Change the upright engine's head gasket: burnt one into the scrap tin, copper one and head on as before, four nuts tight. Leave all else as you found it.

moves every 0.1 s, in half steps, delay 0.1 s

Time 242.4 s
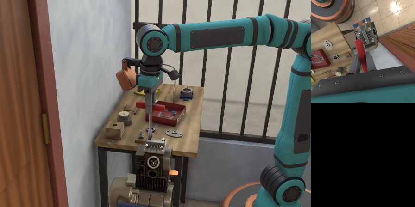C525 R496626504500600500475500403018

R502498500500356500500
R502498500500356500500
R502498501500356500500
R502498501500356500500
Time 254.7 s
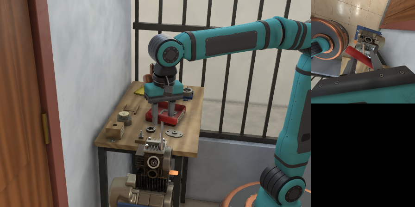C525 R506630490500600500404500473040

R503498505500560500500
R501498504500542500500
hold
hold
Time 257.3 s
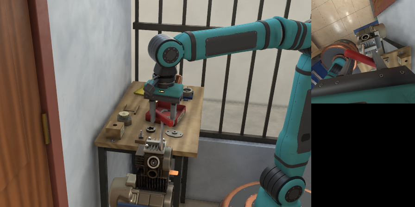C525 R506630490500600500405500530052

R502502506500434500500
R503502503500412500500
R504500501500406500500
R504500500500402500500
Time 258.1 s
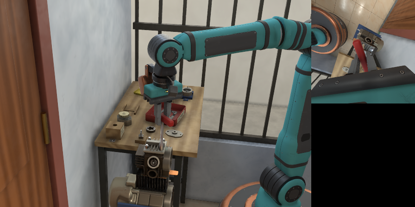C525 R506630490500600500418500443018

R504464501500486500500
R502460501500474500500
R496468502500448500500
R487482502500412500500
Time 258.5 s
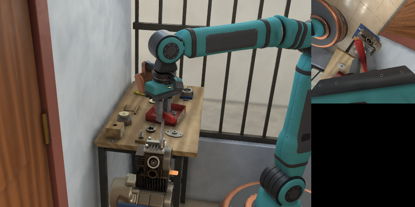C525 R506625490500600500426500433018

R482492504500386500500
R476496505500368500500
R473496505500362500500
R471496507500360500500
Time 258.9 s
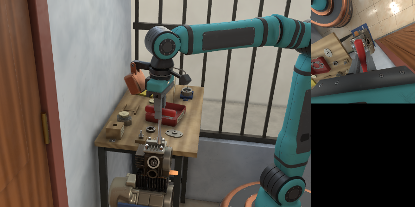C525 R503624490500600500472500404018

R468496507500362500500
R471498507500362500500
R475496506500360500500
R479498504499360502500
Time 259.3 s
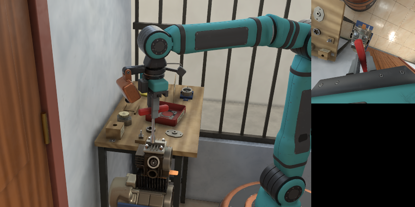C525 R498624491500600500549500413018

R483498504499360502500
R490498503500360500500
R496500502500360500500
R500504502500360500500
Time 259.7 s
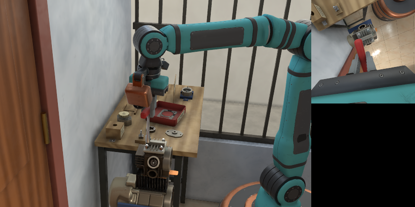C525 R495624492500600500597500476018

R502508502500364500500
R504512503500386500500
R504514501501416498500
R502520501501452498500
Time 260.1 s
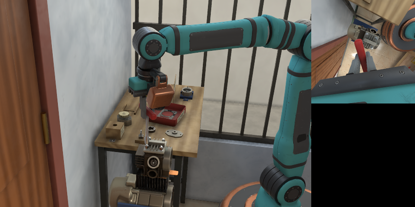C525 R494626492500600500583500556018

R502522501
R502518501500492500500
hold
hold
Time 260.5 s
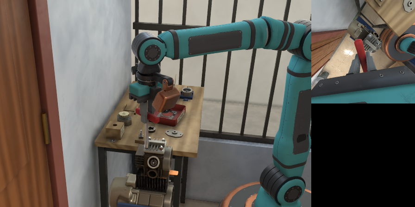C525 R494630492500600500573500568018

hold
R501498501501522501500
R501498501501546501500
R501498501501572501500
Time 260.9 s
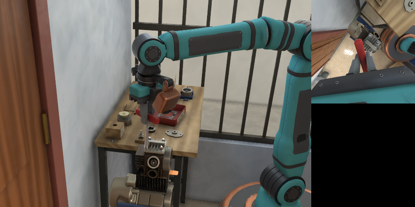C525 R494630492500600500577500564018

R502498501500586500500
R501498503500598500500
R501498503500602500500
R501498503500604500500
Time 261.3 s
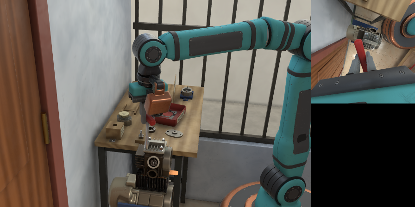C525 R494630491500600500597500523018

R501498504500604500500
R502496504500604500500
R502496504500604500500
R502496501500604500500
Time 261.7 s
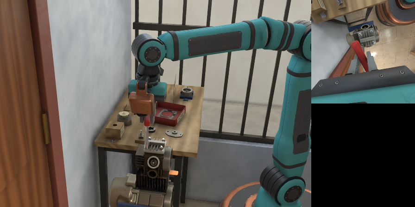C525 R494630492500600500595500468022

R503496501500606500500
R503498501500608500500
R501498502500610500500
R501498501500610503500
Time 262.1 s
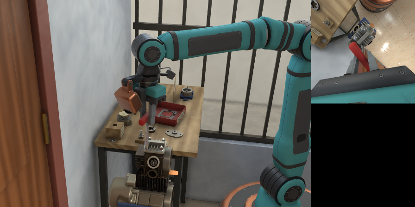C525 R494630492501600500563500422027

R502498501500610503500
R501498503500608500500
R501498503500608500500
R502498502500608500500
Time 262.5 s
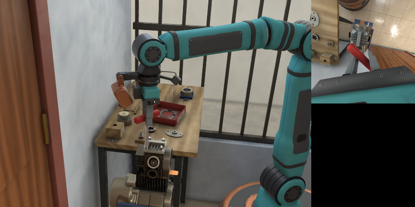C525 R494630492500600500518500402031

R502498502500610500500
R502498502500612500500
R503498503500612500500
R501498504500612500500
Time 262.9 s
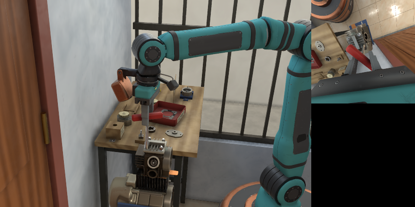C525 R494630492500600500458500409034

R502498504500614500500
R502498503500614500500
R501498504500616500500
R502498504500616500500
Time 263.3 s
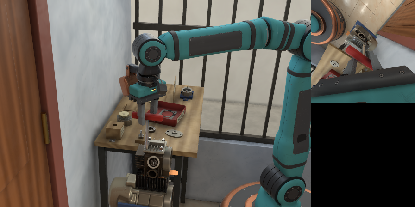C525 R494630492500600500421500439037

R502498504500614500500
R503498503500598500500
R503498505500580500500
R501498504500556500500
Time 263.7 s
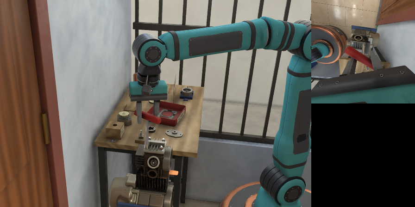C525 R494630492500600500400500491040

hold
hold
hold
hold
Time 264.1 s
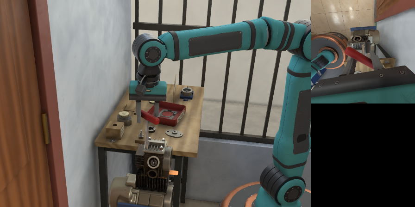C525 R494630492500600500400500501041

R504498504500546500500
R504498504500566500500
R504498504500576500500
R502498504500570500500
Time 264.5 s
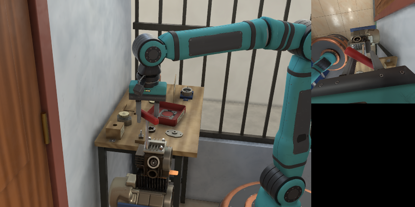C525 R494630492500600500401500516042

R503498506500556500500
hold
hold
hold
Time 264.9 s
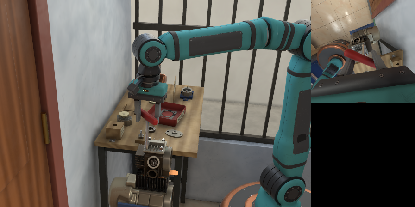C525 R494630492500600500404500528050

hold
R504498505500518500500
R504500505500496500500
R504500505500466500500
R504500505500436500500
R503500503500416498500
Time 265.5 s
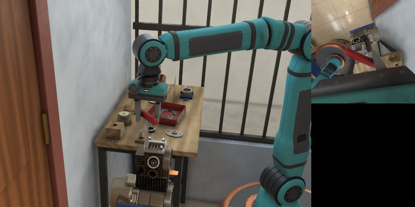C525 R494630492500600500402500521047

R504500502500408498500
R504500502500406498500
R504500501500408500500
R504500501500428500500
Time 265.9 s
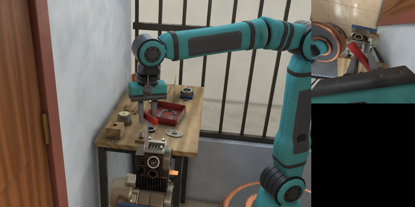C525 R494630492500600500407500462023

R504496502500452500500
R503480502500476500500
R503464502500486500500
R506460505500474500500
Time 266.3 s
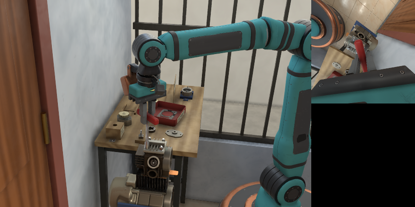C525 R494630492500600500421500439018

R511468506500450500500
R517484511500414500500
R524492515500386500500
R532496521500368500500
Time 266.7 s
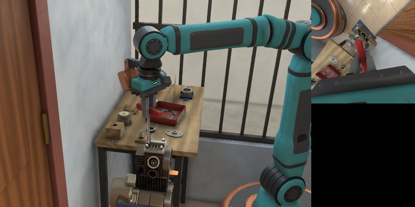C525 R496625493500600500445500416018

R536496526500362500500
R540496528500360500500
R539496529500360500500
R537498526500362500500
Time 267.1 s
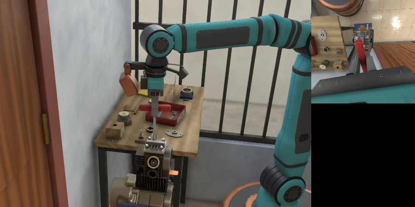C525 R501625497500600500511500401018

R534496524500362500500
R530496519500362500500
R525498517500362500500
R517498509500362500500
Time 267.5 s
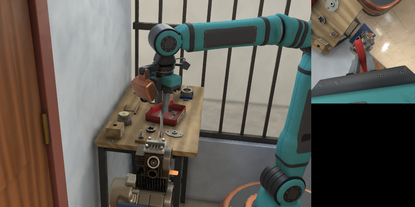C525 R506625501500600500579500439018

R510500506500362500500
R505506503500362500500
R502510502500366500500
R502512500500388500500
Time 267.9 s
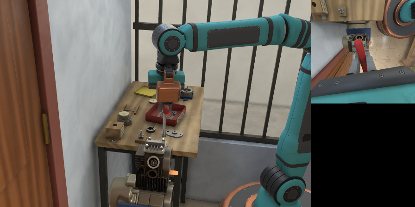C525 R508625502500600500599500514018

R502514501500416500500
R503518499501452498500
R503522500501476498500
R503518500
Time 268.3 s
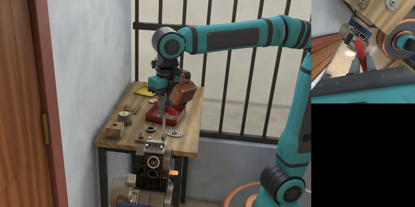C525 R508628502500600500577500563018

hold
hold
hold
R503496503500522500500
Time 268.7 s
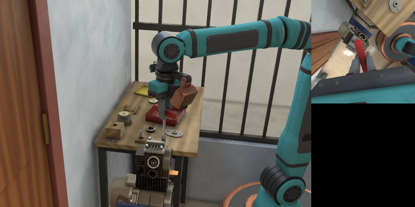C525 R508631502500600500575500566018

R501496501500546500500
R502496501500572500500
R502496501500588500500
R502498504500600500500
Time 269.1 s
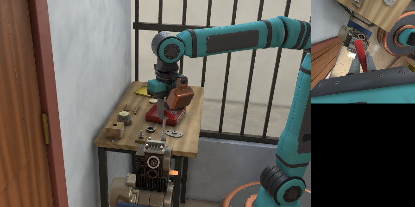C525 R508631501500600500589500546018

R503498503500604500500
R503498503500604500500
R502498502500604500500
R502498502500606500500
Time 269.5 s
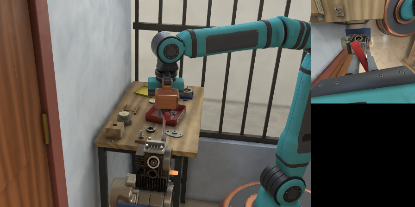C525 R508631502500600500600500493023

R502498502500606500500
R502498501500606500500
R503498501500606500500
R501498502500608500500
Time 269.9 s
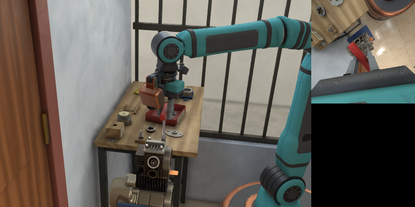C525 R508631502500600500577500436028

R501498502500608500500
R501498501500608500500
R502498501500608500500
R501498503500610500500
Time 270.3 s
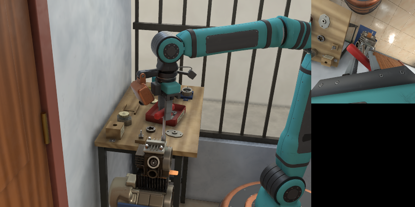C525 R508631502500600500538500407031

R501498503500610500500
R502498502500610500500
R502498502500612500500
R502498502500614500500
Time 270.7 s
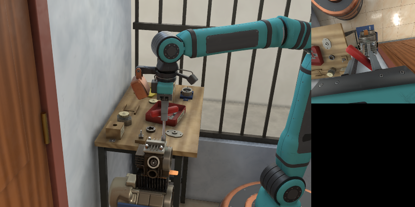C525 R508631502500600500484500401034

R501498504500614500500
R501498504500614500500
R502498503500616500500
R502498503500616500500
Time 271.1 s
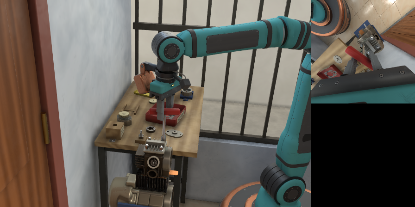C525 R508631502500600500434500424037

R501498504500618500500
R502498504500618500500
R503498504500616500500
R502498505500600500500
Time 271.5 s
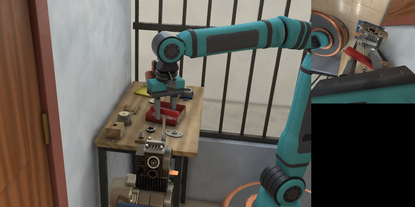C525 R508631502500600500404500470040

R503498505500582500500
R502498504500558500500
hold
hold
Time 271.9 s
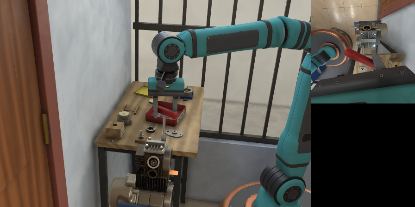C525 R508631502500600500400500500048

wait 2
R502498504500514500500
R502498504500494500500
R502498504500466500500
R502498504500436500500
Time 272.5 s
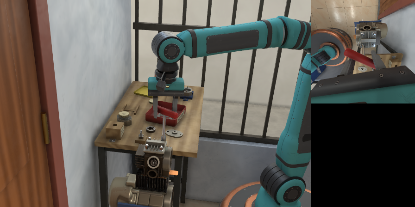C525 R508631502500600500400500492045

R504498502500416500500
R504498503500408500500
R504498501500406500500
R504498502500408500500
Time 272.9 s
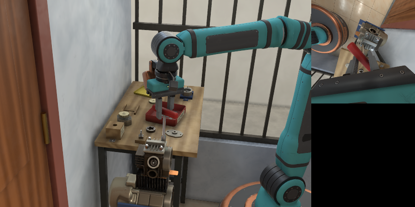C525 R508631502500600500414500449026

R503498502500428500500
R503496503500452500500
R504488502
R502476503500490500500
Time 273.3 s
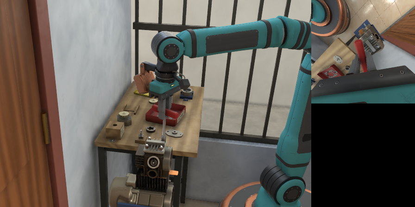C525 R508630502500600500441500419018

R499450506500492500500
R490432514502486499500
R467432540502456499500
R441452566500426500500
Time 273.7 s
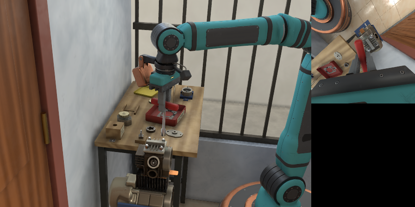C525 R507623503500600500446500416018

R420482589500400500500
R415504599500392500500
R414520602500388500500
R414526602500388500500
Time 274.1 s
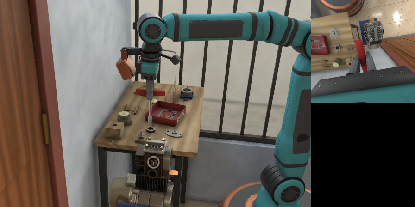C525 R492621519501600500505500400018

R412526601500388502500
R412528602502388502500
R413528601501388503500
R414532600502388501500
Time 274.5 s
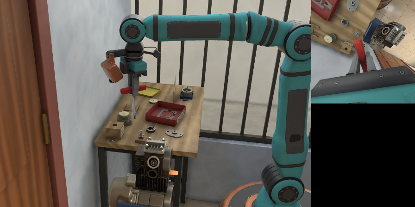C525 R478626536500600500564500424018

R415544598500390500500
R419558593500396500500
R440572570500422500500
R464574543501450502500
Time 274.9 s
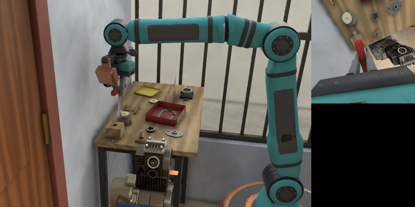C525 R464635552501600499596499473018

R487552518
hold
hold
hold
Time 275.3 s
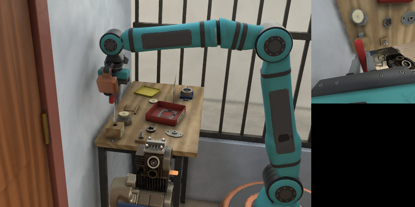C525 R462642554500600500598500482018

hold
hold
R502496498500498500500
hold
R501496496
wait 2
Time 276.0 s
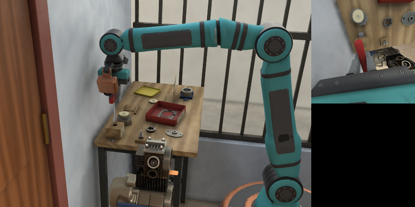C525 R462642554500600500599500483018

hold
hold
R500504500
R500510500
R500516500
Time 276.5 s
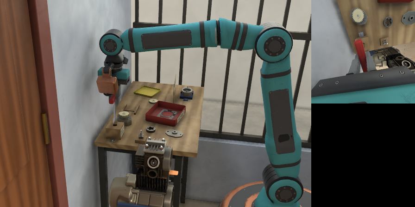C525 R462642554500600500599500483018

R500516500
R502512500
hold
hold
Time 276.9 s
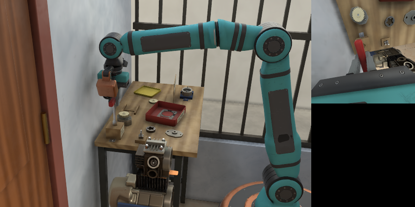C525 R461645554500600500599500483018

hold
R502512500
R502526500
R502538500
R502540500
